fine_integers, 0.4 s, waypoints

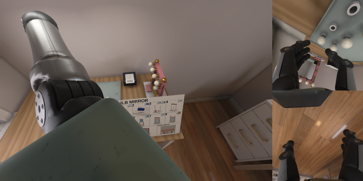R 92 -351 411, 0 -12 -99, 100 4 -1, 126, tips 0 -79 143, 23 77 145, 0 78 144, -23 78 145. L 174 523 858, 50 -38 -78, 24 92 -30, 43, tips 0 31 145, 23 -29 147, 0 -30 147, -23 -29 147. Base. Head 49 53. Camera 100 58 1526, 40 45 -80, 75 -66 0
9176,-35095,41133,21235,22005,-1336,12610,0,-7887,14336,2303,7704,14485,0,7759,14432,-2303,7794,14458,17397,52304,85830,1898,25185,-4900,4294,0,3106,14511,2303,-2876,14659,0,-2958,14703,-2303,-2855,14675,0,0,0,8486,9206

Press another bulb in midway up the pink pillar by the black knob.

9175,-35111,41133,21237,22006,-1324,12610,0,-7951,14259,2303,7692,14515,0,7767,14425,-2303,7788,14464,18907,51439,85476,10006,24573,-4129,4284,0,3088,14514,2303,-2886,14653,0,-2929,14701,-2303,-2844,14679,20,-14,-5,8474,9206
